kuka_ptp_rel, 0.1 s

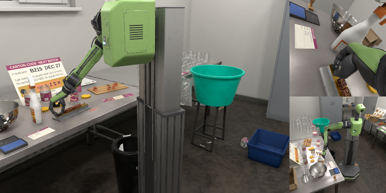R joints -47 63 95 -19 75, 280 -504 45, 2 -4 -100, 95 -30 3, 20, tips 11 30 124, 24 65 125, 6 65 125, -10 40 66. Torso joints 791. Base. Camera 450 919 614, -44 -83 -33, -88 47 -1

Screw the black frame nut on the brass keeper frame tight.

PTP_REL {A1 1.51, A2 -1.85, A3 1.79, A4 -7.13, A5 4.41}
GRIP(1.5)
SET_thumb({thumb_x 0.1, thumb_y 10.0, thumb_z -4.0})
SET_index({index_x -1.0, index_y -4.8, index_z -2.0})
SET_middle({middle_x 0.0, middle_y -4.1, middle_z -2.2})
SET_ring({ring_x 0.0, ring_y 0.0, ring_z -2.0})
